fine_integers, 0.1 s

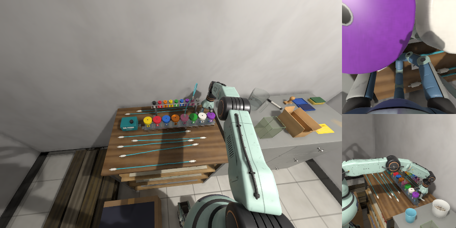R 627 -117 813, -13 19 -97, 61 79 7, 3, tips 0 -10 144, 7 4 143, -9 6 144. Base. Head -6 50. Camera 46 202 1552, 64 -7 -77, -11 -99 0
62681,-11731,81323,-9388,-27938,-1994,295,0,-976,14369,684,398,14306,-882,616,14361,0,0,0,-1052,8718

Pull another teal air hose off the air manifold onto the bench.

62682,-11763,81028,-9388,-27921,-2004,0,0,-76,14269,845,524,14356,18,16,13961,-12,-1,0,-1059,8718
